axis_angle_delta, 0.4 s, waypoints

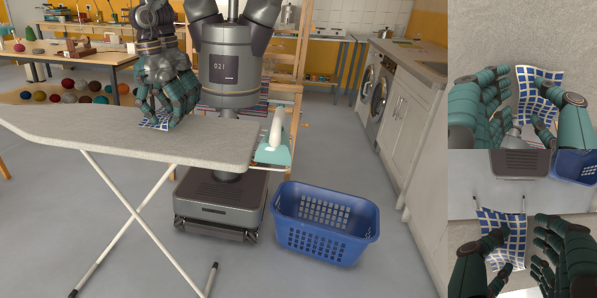R 517 -102 917, 0 16 -99, 0 99 16, 60, tips 0 -46 232, 37 42 235, 0 43 235, -37 43 235. L 660 -105 916, 0 16 -99, 1 -99 -16, 59, tips 0 45 232, 37 -43 234, 0 -43 235, -37 -43 235. Camera 1642 345 1340, -87 -19 -46, -23 97 3

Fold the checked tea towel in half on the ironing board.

right position: -0.2 0.2 -0.1; rotation: 0.93 0.24 -0.27 1.0; gripper: 5.7; thumb: 0.0 0.3 0.0; index: 0.0 0.0 0.0; middle: 0.0 0.0 0.0; ring: 0.0 0.0 0.0
left position: -0.1 0.4 -0.1; rotation: 0.97 0.22 0.05 1.1; gripper: 5.7; thumb: 0.0 -0.3 0.0; index: 0.0 0.0 0.1; middle: 0.0 0.0 0.0; ring: 0.0 0.0 0.0
